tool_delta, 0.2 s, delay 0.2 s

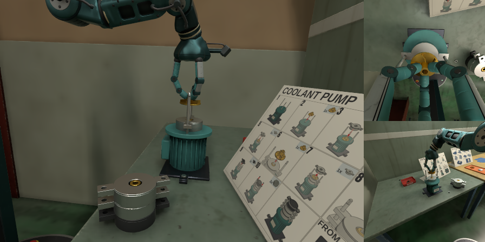R 28 60 595, 2 100 2, -58 3 -82, 14, tips 0 -15 152, 14 8 152, -13 7 151. Base. Camera 287, 1 23 97, 100 -5 0

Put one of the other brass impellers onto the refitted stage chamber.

R500502537500500500486t501512494i487493493m516494491 B500500500
